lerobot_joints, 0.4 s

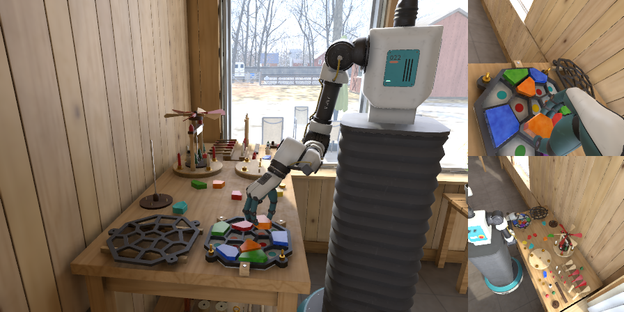R joints -10 11 109 -16 -73 46, 373 -348 58, 0 -1 -100, 76 -65 1, 36, tips 15 19 124, 23 70 125, 6 71 125, -10 43 56, -22 42 51. Torso joints 461. Base. Camera 1131 -130 489, -89 -36 -29, -37 93 0
{"j1.pos": -10.2, "j2.pos": 11.0, "j3.pos": 109.4, "j4.pos": -16.0, "j5.pos": -72.5, "j6.pos": 46.2, "grip.pos": 38, "thumb_x.pos": 15.1, "thumb_y.pos": 19.4, "thumb_z.pos": 124.2, "index_x.pos": 23.4, "index_y.pos": 70.0, "index_z.pos": 125.3, "middle_x.pos": 6.1, "middle_y.pos": 71.3, "middle_z.pos": 125.1, "ring_x.pos": -10.4, "ring_y.pos": 43.2, "ring_z.pos": 55.7, "little_x.pos": -21.8, "little_y.pos": 41.7, "little_z.pos": 50.8, "t1.pos": 461.4, "forward.pos": 0.0, "left.pos": 0.0, "turn_left.pos": 0.0}

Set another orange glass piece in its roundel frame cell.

{"j1.pos": -10.2, "j2.pos": 11.2, "j3.pos": 109.1, "j4.pos": -15.8, "j5.pos": -72.2, "j6.pos": 46.3, "grip.pos": 22, "thumb_x.pos": 15.8, "thumb_y.pos": 33.6, "thumb_z.pos": 121.3, "index_x.pos": 22.6, "index_y.pos": 62.3, "index_z.pos": 123.6, "middle_x.pos": 6.1, "middle_y.pos": 63.2, "middle_z.pos": 122.8, "ring_x.pos": -10.2, "ring_y.pos": 42.6, "ring_z.pos": 55.8, "little_x.pos": -21.1, "little_y.pos": 41.1, "little_z.pos": 51.6, "t1.pos": 461.4, "forward.pos": 0.1, "left.pos": 0.0, "turn_left.pos": 0.0}
